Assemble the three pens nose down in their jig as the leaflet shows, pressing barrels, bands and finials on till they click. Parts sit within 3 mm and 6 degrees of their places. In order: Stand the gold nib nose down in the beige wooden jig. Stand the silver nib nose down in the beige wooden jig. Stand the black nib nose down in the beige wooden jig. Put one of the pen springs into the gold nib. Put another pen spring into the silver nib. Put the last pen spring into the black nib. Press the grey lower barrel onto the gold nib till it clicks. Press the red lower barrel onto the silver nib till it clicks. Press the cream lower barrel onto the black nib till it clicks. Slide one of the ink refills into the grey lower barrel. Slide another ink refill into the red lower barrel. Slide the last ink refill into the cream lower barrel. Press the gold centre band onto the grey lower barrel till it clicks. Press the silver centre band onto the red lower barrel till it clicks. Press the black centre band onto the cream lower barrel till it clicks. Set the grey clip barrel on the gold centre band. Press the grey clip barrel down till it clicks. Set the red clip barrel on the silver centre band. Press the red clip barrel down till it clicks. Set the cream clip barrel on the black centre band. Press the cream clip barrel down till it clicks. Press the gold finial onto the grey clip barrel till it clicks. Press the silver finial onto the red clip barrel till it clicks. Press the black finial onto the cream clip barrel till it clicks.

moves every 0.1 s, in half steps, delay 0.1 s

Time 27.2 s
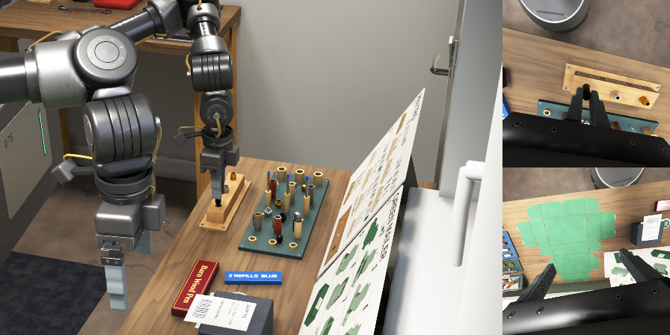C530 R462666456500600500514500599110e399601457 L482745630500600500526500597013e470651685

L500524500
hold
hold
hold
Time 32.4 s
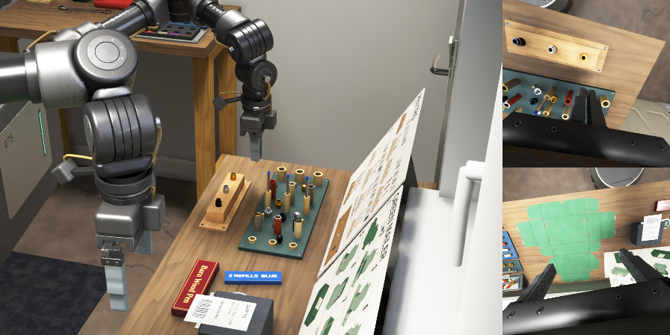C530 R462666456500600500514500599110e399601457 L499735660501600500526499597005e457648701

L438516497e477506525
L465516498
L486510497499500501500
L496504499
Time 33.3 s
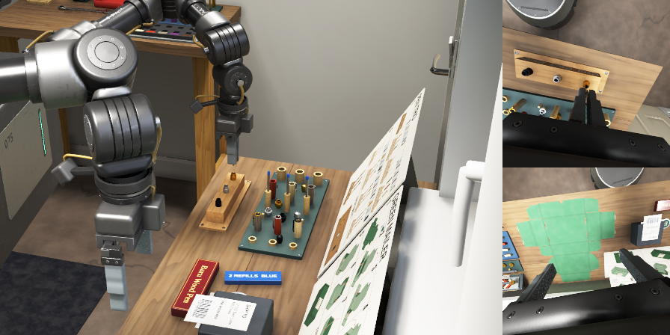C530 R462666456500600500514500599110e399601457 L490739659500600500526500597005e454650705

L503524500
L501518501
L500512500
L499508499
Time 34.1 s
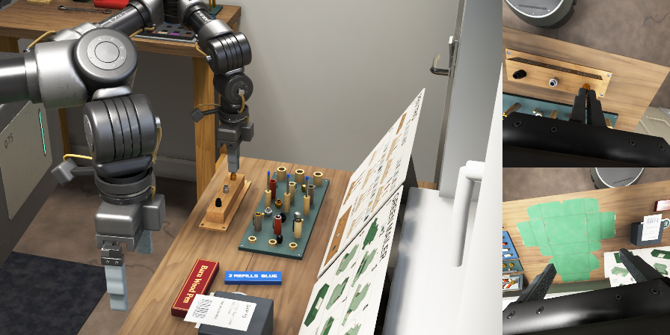C530 R462666456500600500514500599110e399601457 L490743659500600500526500597005e455652705

hold
L500504500
L500508500
L500508500
L500506500500500500510
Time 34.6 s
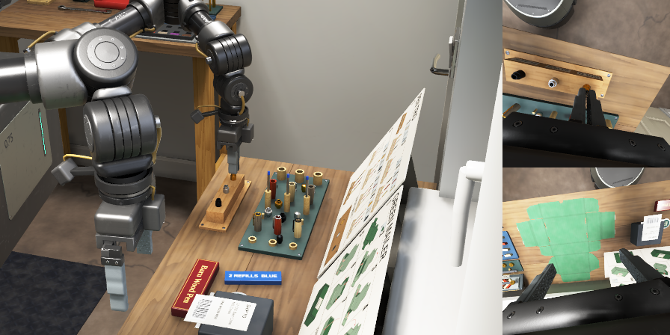C530 R462666456500600500514500599110e399601457 L490745659500600500526500597005e456653705

hold
hold
hold
L500496500
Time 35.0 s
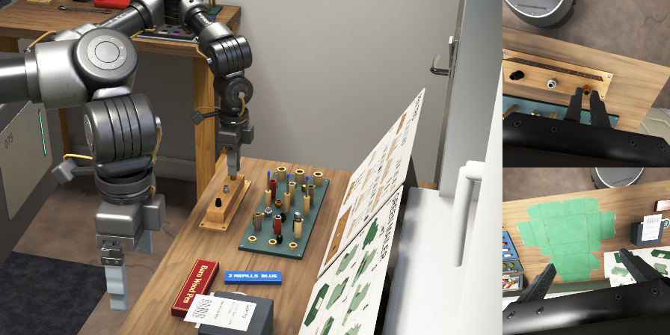C530 R462666456500600500514500599110e399601457 L490745659500600500526500597015e456653705

L511486500
L527476499
L559476497
L589482496
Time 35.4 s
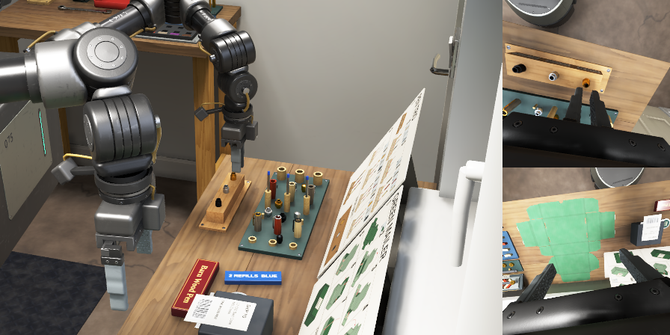C530 R462666456500600500514500599110e399601457 L496741659500600499526500597015e458651702

L609492496e550490437
L613500495500500500503e556494425
L606512496
L593522498
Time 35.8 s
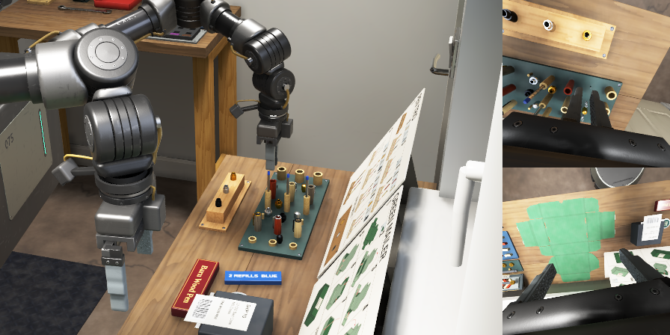C530 R462666456500600500514500599110e399601457 L520742658499600499526501597018e468651688

L566530499
L538532499
L514522500
L504510501
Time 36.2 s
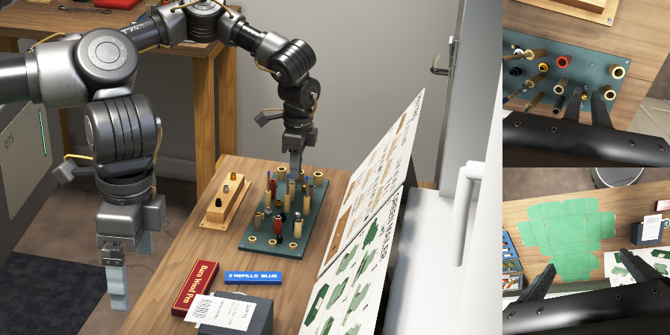C530 R462666456500600500514500599110e399601457 L527747658500600499526501597018e474655680

hold
hold
hold
L500512500
L500526500
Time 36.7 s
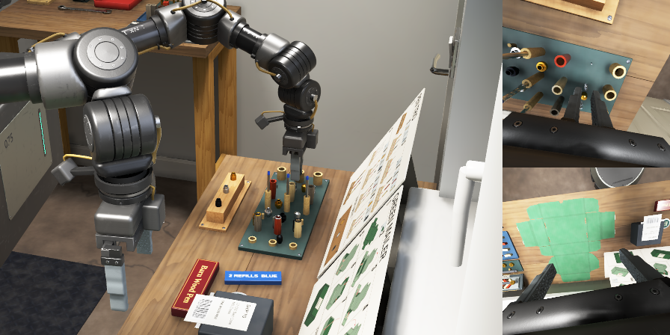C530 R462666456500600500514500599110e399601457 L527747658500600500526500597018e474656681

L499534499
L499530499
L500518500
L500508500e500516506
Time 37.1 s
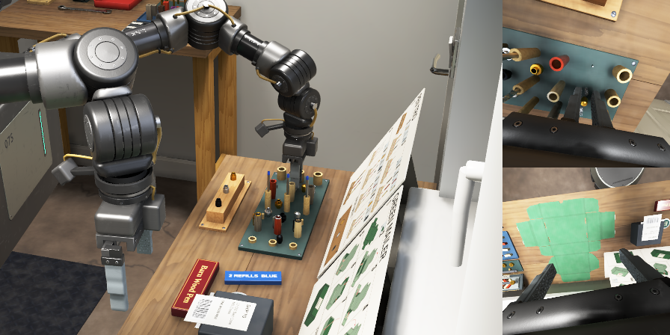C530 R462666456500600500514500599110e399601457 L527753658500600500526501597018e475660680

L500502500
hold
hold
L500500500500500500482
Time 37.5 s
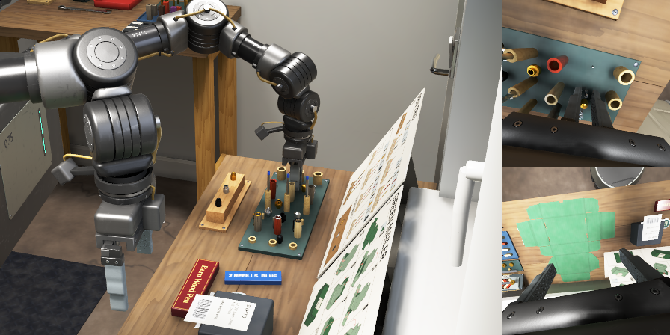C530 R462666456500600500514500599110e399601457 L527754658500600499526500597018e475661681

hold
hold
hold
hold
hold
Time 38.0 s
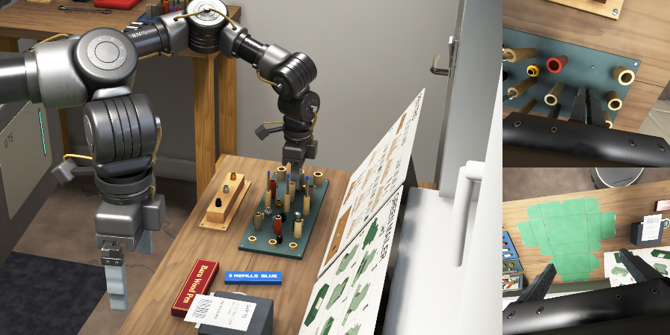C530 R462666456500600500514500599110e399601457 L527754658500600499526501597005e475661681

L500496500
L500478500
L496456499
L479432493
L456420487
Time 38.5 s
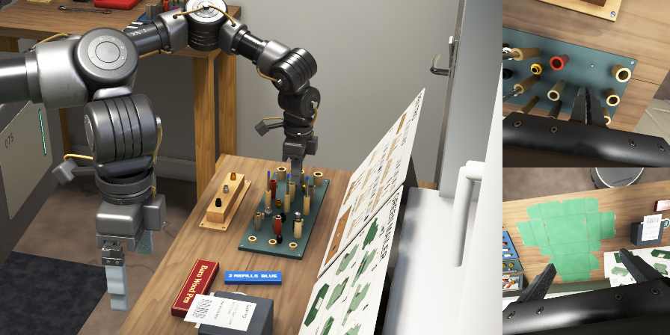C530 R462666456500600500514500599110e399601457 L527748658500600499526500597005e473657683

L427430477e463452542
L404452471e459454544
L390476465e460464542
L387492465e466480537
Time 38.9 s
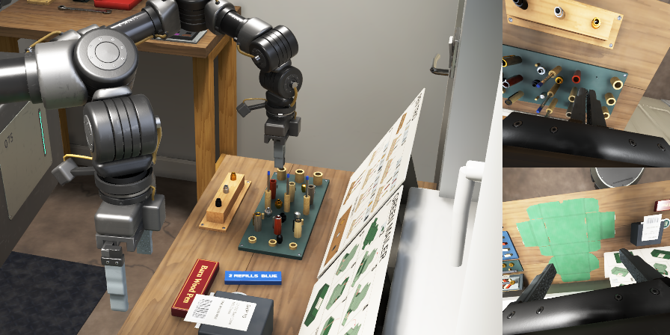C530 R462666456500600500514500599110e399601457 L512736653501600500526500597005e465648691

L391502464e474492531
L401508468
L425512476
L445516484
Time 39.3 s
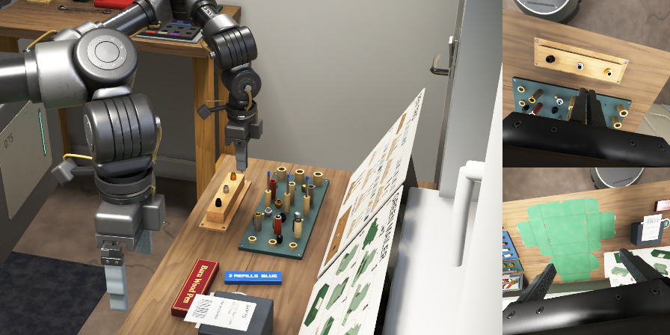C530 R462666456500600500514500599110e399601457 L491736647501600500526500597005e461647697

L472512491
hold
hold
hold
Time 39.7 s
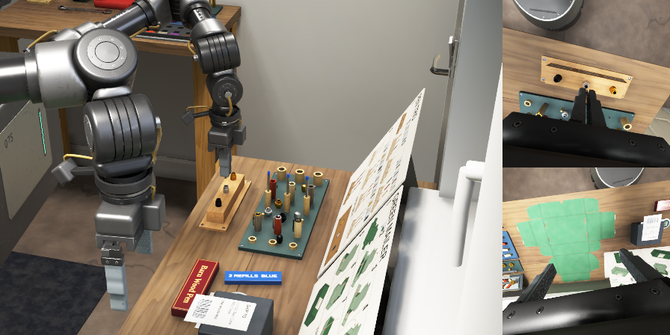C530 R462666456500600500514500599110e399601457 L486738645500600499526501597005e461648697

L501512499
L501524499
L501526499
L503518500
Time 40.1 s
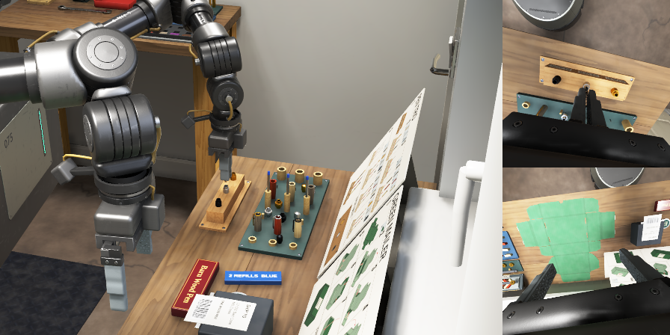C530 R462666456500600500514500599110e399601457 L486741645500600500526500597005e462650697

L500512500
L497508500
hold
L500502500
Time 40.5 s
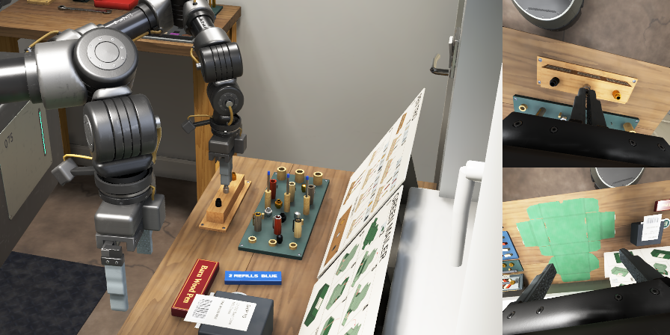C530 R462666456500600500514500599110e399601457 L486743645500600499526501597005e462652697

hold
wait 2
L500504500
L500508500
L500508500
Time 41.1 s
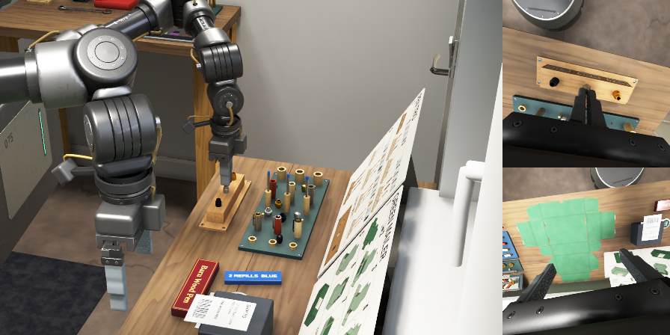C530 R462666456500600500514500599110e399601457 L486744645500600499526501597005e463652696

L500504500500500500510
L500502500
hold
hold
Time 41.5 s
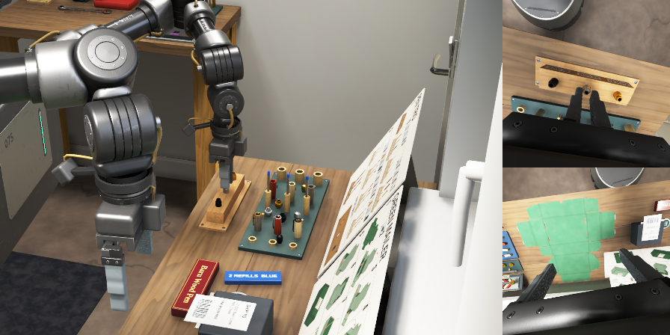C530 R462666456500600500514500599110e399601457 L486745645500600499526500597015e463653696

L500498500
L508488503
L521478504
L549476510e503482489
L576482515e513486476
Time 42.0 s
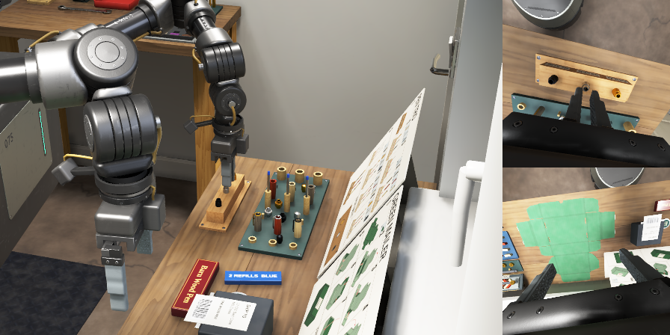C530 R462666456500600500514500599110e399601457 L491742646500600499526501597015e463651696

L595490519e520492469
L602496520
L603498522
L600500522
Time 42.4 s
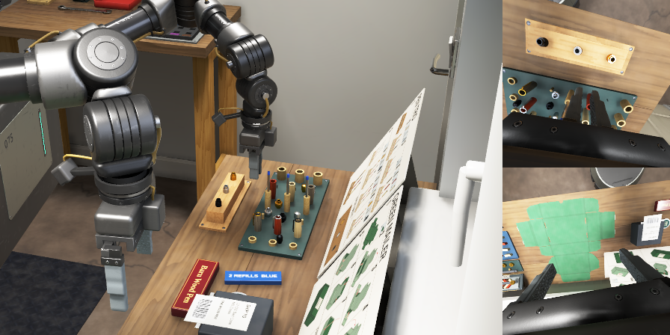C530 R462666456500600500514500599110e399601457 L508740649499600499526501597015e468650688

L599504520
L595510519501500499503
L589516519
L581522516e536524428
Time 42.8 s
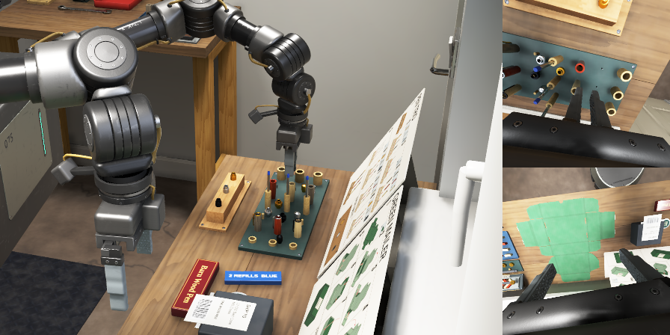C530 R462666456500600500514500599110e399601457 L528741653499600499526501597018e475654676

L557528512
L531528506
L513520504
hold
